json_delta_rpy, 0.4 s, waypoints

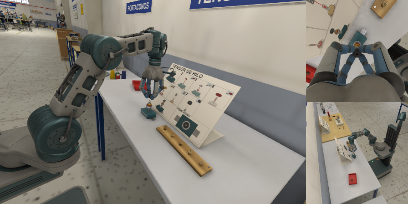R 587 -54 122, 0 0 -100, -95 32 0, 21, tips 0 -20 156, 20 0 157, 0 20 157, -20 0 157. Base. Camera 141 -557 415, 61 66 -44, 77 -63 12

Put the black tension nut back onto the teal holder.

{"arm": {"position": {"x": -1.0, "y": 1.6, "z": -15.7}, "rotation": {"roll": 0.5, "pitch": 0.0, "yaw": -0.2}, "grip": 0.04, "thumb": {"thumb_x": 0.0, "thumb_y": 6.1, "thumb_z": -2.8}, "index": {"index_x": -11.9, "index_y": -1.0, "index_z": -5.9}, "middle": {"middle_x": 0.0, "middle_y": -11.5, "middle_z": -5.5}, "ring": {"ring_x": 12.5, "ring_y": -1.0, "ring_z": -6.0}}}
